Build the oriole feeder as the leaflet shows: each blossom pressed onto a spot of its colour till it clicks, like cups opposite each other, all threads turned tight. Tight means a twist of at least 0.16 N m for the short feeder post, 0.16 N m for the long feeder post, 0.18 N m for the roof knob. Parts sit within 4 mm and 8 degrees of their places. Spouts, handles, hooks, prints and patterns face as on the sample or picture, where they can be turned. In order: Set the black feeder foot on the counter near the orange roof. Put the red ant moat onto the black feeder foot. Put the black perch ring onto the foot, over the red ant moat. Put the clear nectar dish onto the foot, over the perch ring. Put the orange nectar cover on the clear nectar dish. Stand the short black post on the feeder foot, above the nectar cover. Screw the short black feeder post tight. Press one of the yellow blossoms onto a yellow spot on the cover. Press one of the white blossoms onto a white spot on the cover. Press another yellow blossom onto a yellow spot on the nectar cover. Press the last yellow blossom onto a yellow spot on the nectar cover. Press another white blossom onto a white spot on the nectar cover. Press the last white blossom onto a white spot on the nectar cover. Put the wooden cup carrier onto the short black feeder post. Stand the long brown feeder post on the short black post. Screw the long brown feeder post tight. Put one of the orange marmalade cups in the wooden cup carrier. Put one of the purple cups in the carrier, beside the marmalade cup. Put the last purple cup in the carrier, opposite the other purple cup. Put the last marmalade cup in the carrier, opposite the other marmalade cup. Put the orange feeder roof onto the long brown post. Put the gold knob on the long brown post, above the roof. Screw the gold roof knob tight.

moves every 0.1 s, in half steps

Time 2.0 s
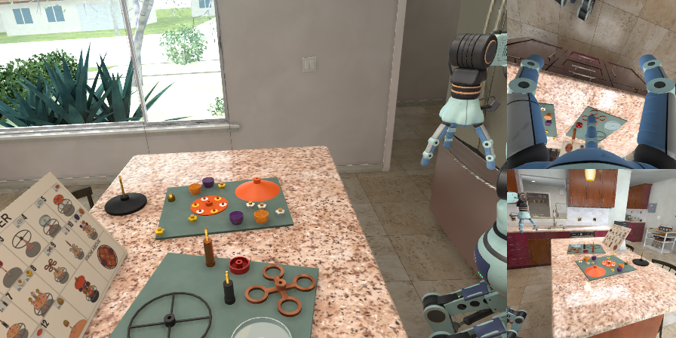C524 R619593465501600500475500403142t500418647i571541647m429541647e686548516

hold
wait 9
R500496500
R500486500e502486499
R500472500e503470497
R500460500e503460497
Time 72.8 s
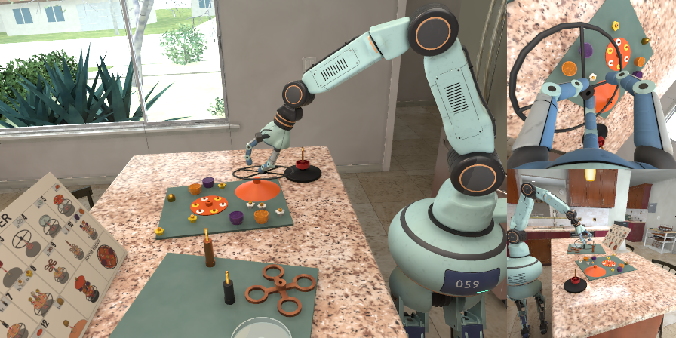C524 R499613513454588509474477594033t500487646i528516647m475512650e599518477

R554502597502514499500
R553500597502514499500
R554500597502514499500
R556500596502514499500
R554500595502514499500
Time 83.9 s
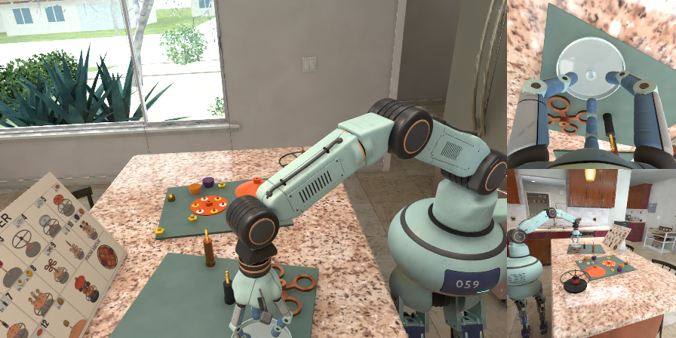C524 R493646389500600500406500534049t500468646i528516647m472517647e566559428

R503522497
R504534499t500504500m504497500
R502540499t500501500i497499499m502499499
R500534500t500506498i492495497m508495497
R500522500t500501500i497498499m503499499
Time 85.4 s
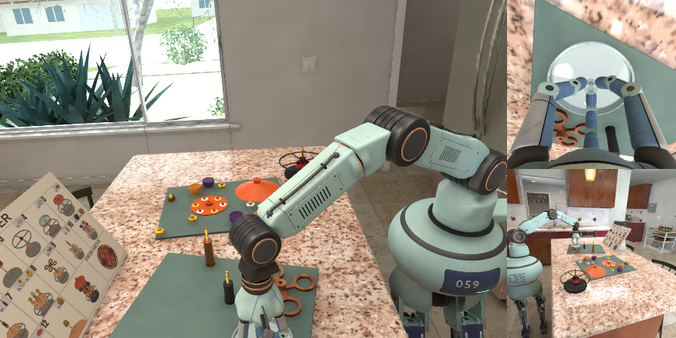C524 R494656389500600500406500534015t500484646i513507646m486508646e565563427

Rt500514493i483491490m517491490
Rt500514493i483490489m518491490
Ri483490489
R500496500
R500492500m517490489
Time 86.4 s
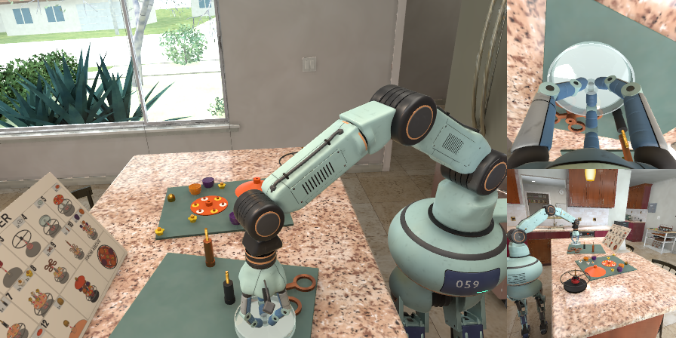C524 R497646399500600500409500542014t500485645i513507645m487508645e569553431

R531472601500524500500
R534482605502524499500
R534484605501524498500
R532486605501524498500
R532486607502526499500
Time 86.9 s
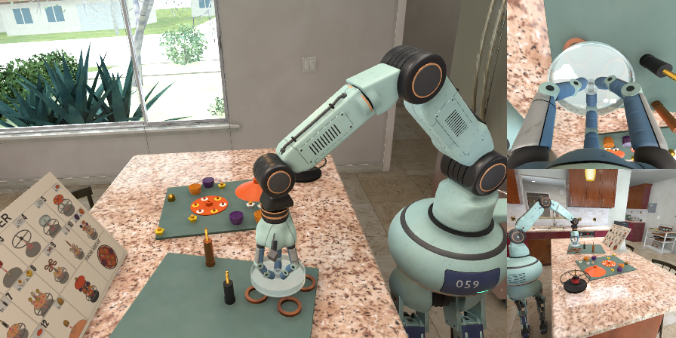C524 R505641428500600500421500561014t500485645i513507645m487508645e577537445

R532486605500526500500m516489490
R532484605500524500500
R534484607502524499500
R534486607502526499500
R532486605502526499500
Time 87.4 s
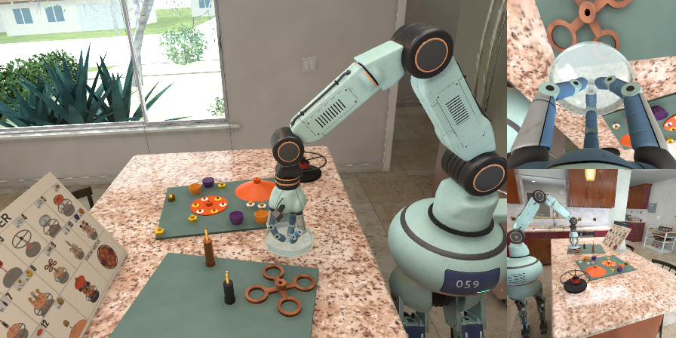C524 R515638456500600499438500579014t500485645i513507645m486507645e585527458

R532486607502524499500
R532486607501524498500
R532486607501524498500
R532486607502526499500
R534486605502526499500
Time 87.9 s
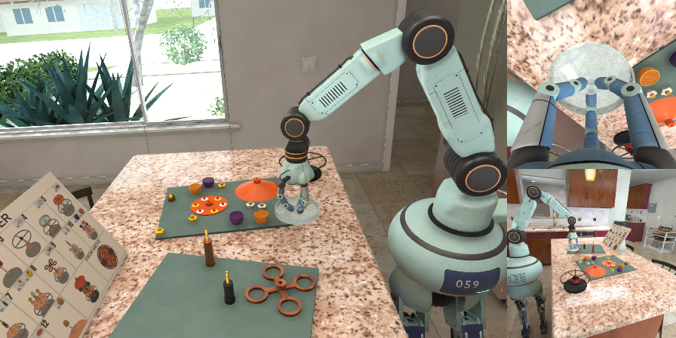C524 R523634486500600499458501591014t500485645i513507645m486507645e592522469

R534486605502524499500
R532486607502524499500
R532484605502524499500
R532484607502524499500
R532486605502524499500
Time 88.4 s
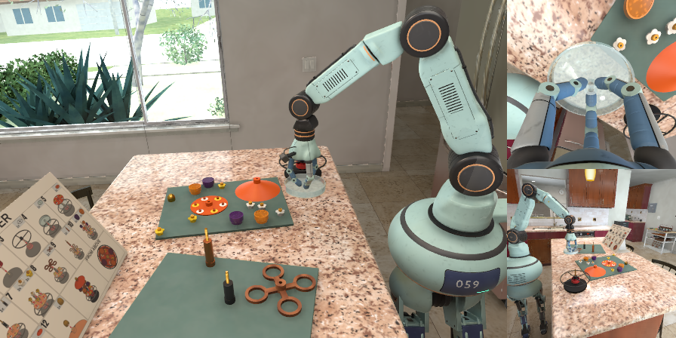C524 R532630515500600500480500598014t500485645i513507645m486507645e596520480

R532488605502526499500
R532486607502526499500
R532486607502524499500
R534486607501524498500
R532486605502526499500
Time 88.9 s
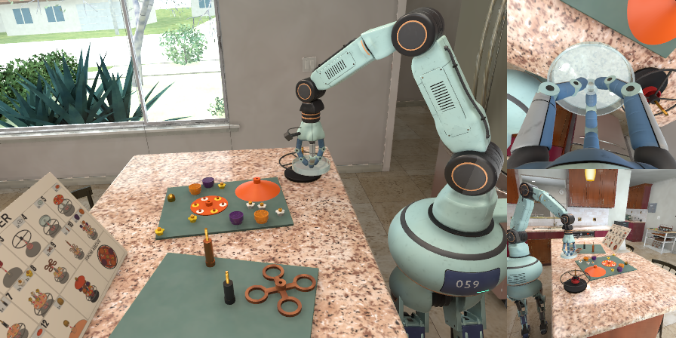C524 R542626544501600500504500600014t500485645i513507645m486507645e598521493

R530488600502524499500
R528488592502520499500
R523490573502516499500
R515494546500512500500
R508498523
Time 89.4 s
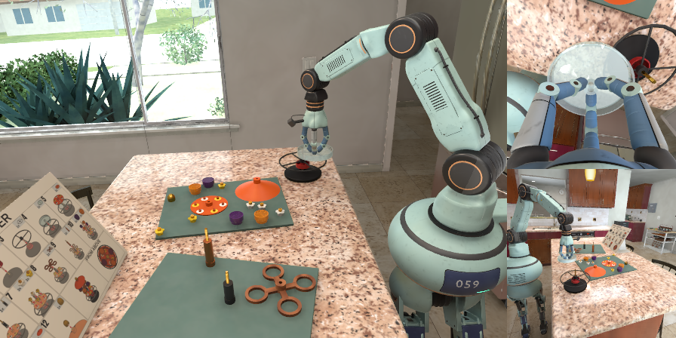C524 R547623564500600499520500598014t500485645i513507645m486507645e599525504

R502500506
R499500498502500499500
R499500498
Rt500514493i484490490m517490490
hold
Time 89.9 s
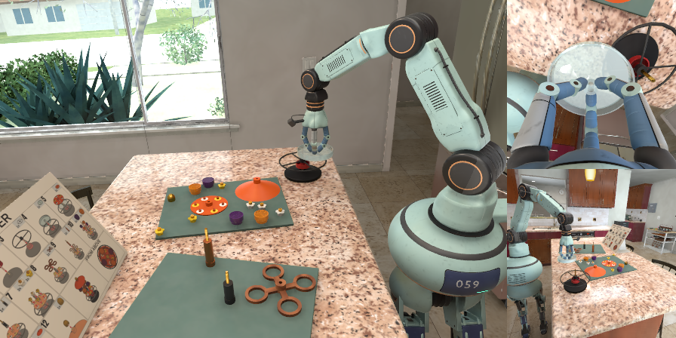C524 R547624564500600500520500598014t500485645i513507645m486507645e599525504

hold
hold
hold
R496500514
R492500531
R488500551
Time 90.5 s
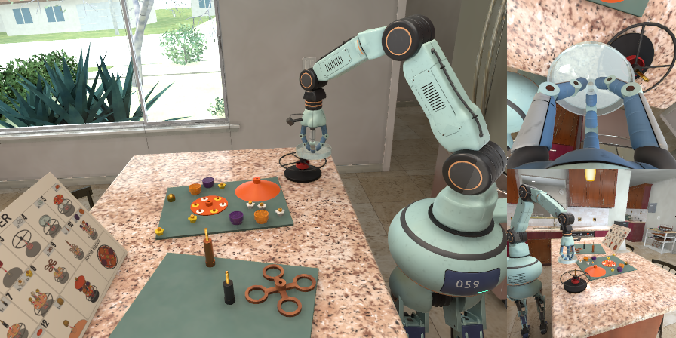C524 R546623568500600500520500598014t500485645i513507645m487507645e598526506

R484500567
R481500574498500501500
R481500578
R482502576
R482504569
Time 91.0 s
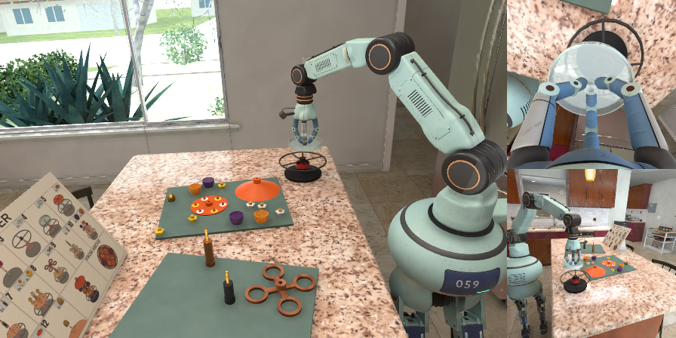C524 R541624588501600499520501598014t500485645i513507645m487507645e592538521

R489514549500500500500
R493522527
R497522511
R499520502
R500514500
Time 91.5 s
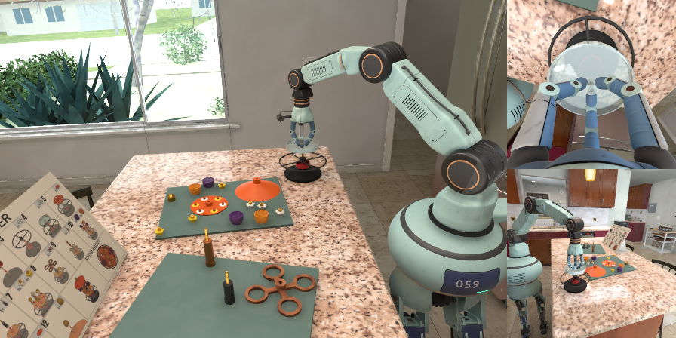C524 R540629594501600499520501598014t500485645i513507645m487507645e589545527

R500510500
R500506500
hold
hold
hold
R500512500
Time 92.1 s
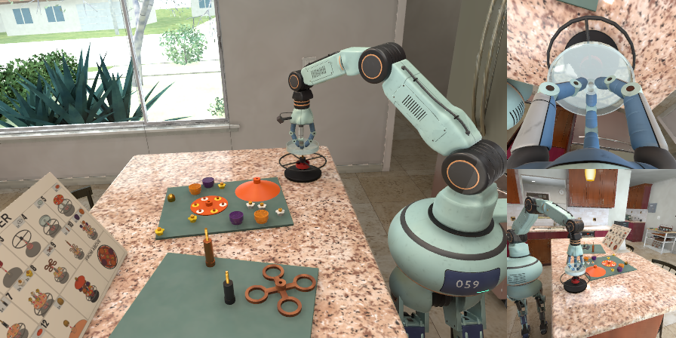C524 R540630594500600499520501598014t500485645i513507645m487507645e589545527

R500526500
R500538500
R500540500
R502534499
R502522499
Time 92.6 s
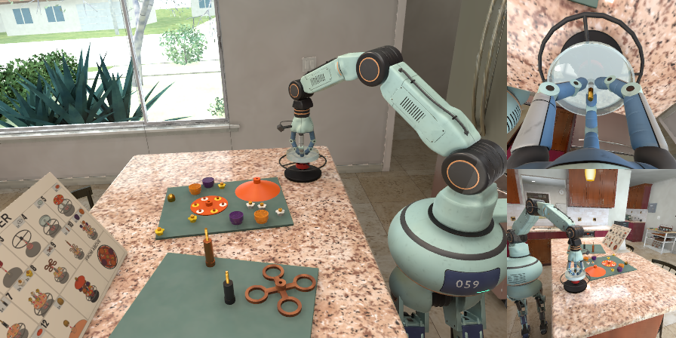C524 R540639594501600499520501598014t500485645i513507645m487507645e588547529

hold
R499504498
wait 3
Rt500507497i492495496m509494496
R500502500t500501500i499500500m501500500
Rt500498500i502501500m498501500
Rt500496500i503502500m497502500
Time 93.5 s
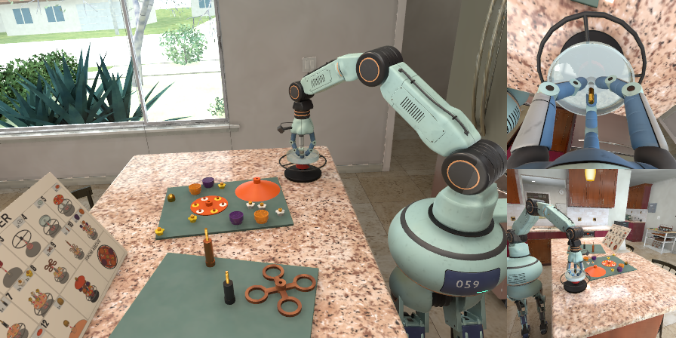C524 R540640593500600499520501598017t500484646i514508646m485508646e588547529

Rt500490500i508505500m492504500
R501500502t500490500i509506500m491505500
R500496500t500492501i508505501m493504501
R500492500t500497501i504502501
R500484500m499501501
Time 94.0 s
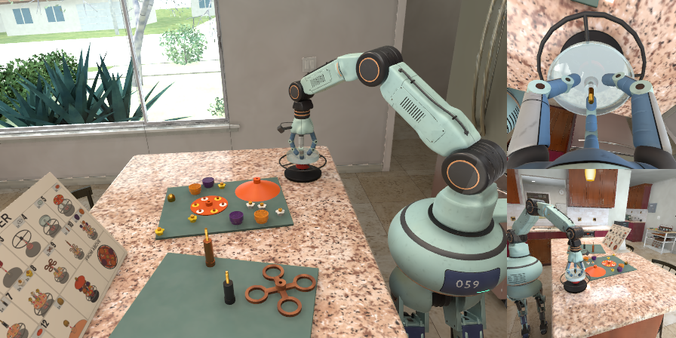C524 R540639594500600499520501598039t500472647i524513646m476513646e588547529

R500472500
R498444499
R494420493500498500500
R485414477500494500500
R473422458500490500500
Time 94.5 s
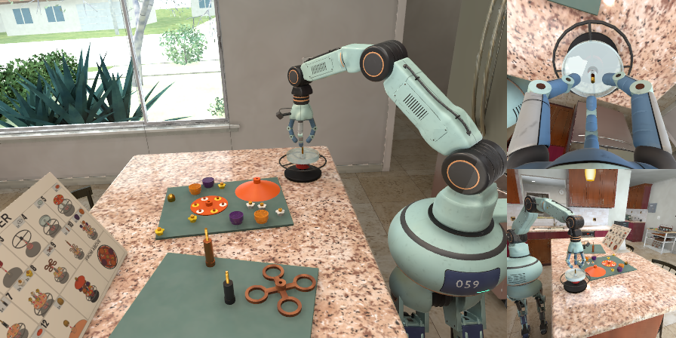C524 R538623591500600499518501598039t500472647i524513647m476514647e590542525

R459450437500486500500
R449478423500482500500
R442498413501478502500
R442512413499478502500
R444518412498480501500
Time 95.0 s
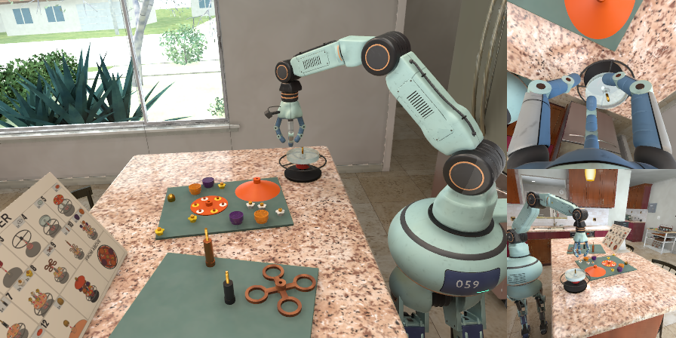C524 R525617570500600499501501600039t500472647i524513647m476514647e586536512

R442518414501480502500
R441520411501478502500
R444518412501480502500
R444518412499480502500
R444518414499480502500
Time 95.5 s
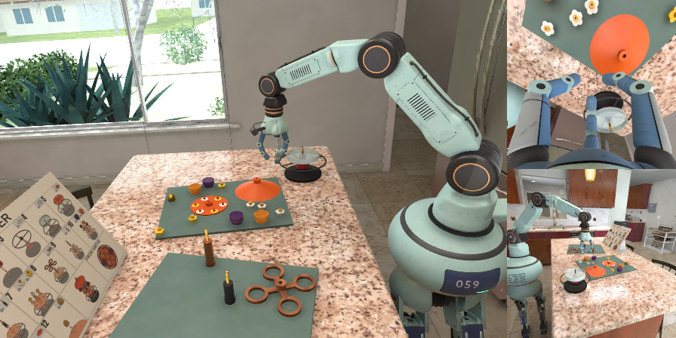C524 R509622546498600500482500598039t500472647i524513647m476514647e579535500

R442518413501478502500
R442518413501478502500
R442518414501480502500
R442518413501480502500
R444518412501480502500
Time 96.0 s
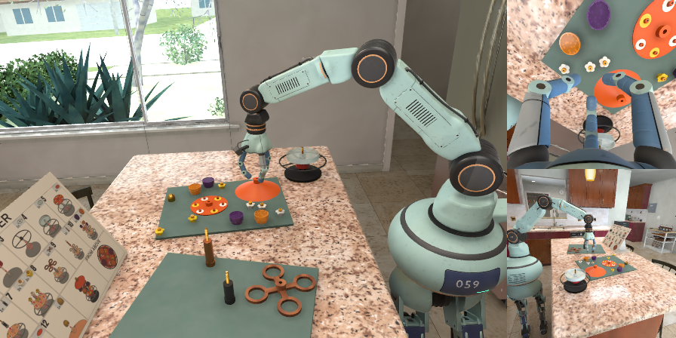C524 R494627522497600500462499593039t500472647i524513647m476514647e571539490

R444518412501478502500
R444520412499478502500
R444518414499480502500
R444518414501480502500
R444518414501480502500
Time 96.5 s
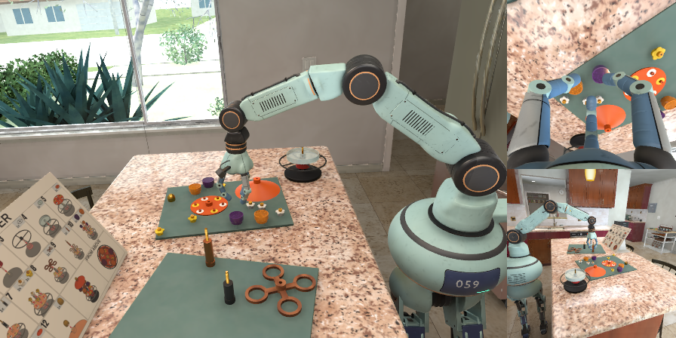C524 R478632498496600500445498583039t500472647i524513647m476514647e562547480

R445518418501480502500
R452516426501482502500
R463512444501486502500
R477508463500492500500
R489504482500496500500
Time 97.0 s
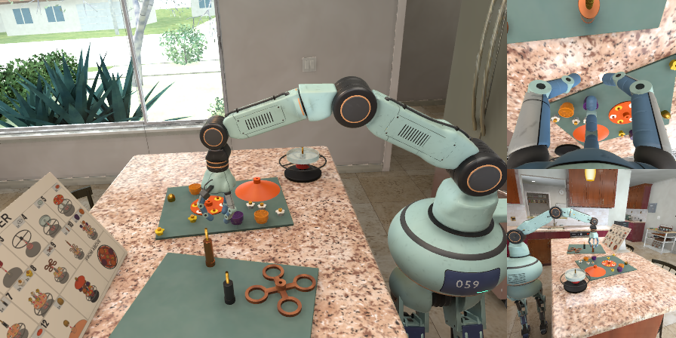C524 R467636480496600501433497574039t500472647i524513647m476514647e555558473

hold
R500500500
hold
B499500500
B493499500
B481498500
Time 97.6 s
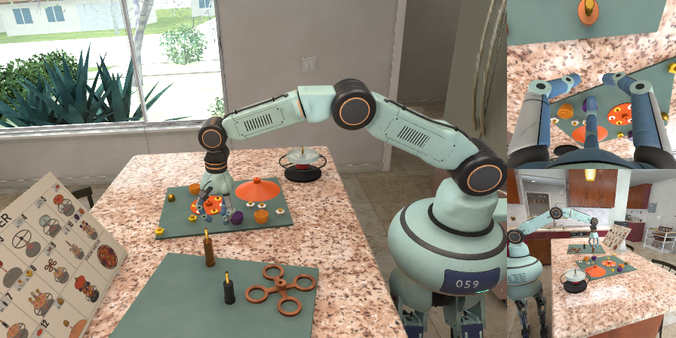C524 R467636480496600501433496574039t500472647i524513647m476514647e554558473

R500500506498500501500 B468496500
B456495500
B446494499
B441493499
B440493500
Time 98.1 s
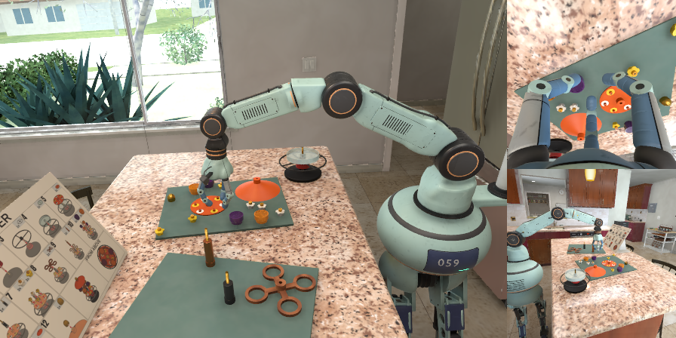C524 R464636506495600500433497574039t500472647i524513647m476514647e552558498

B440493500
R499500498 B444494500
B452495500
B461496500
B473497499
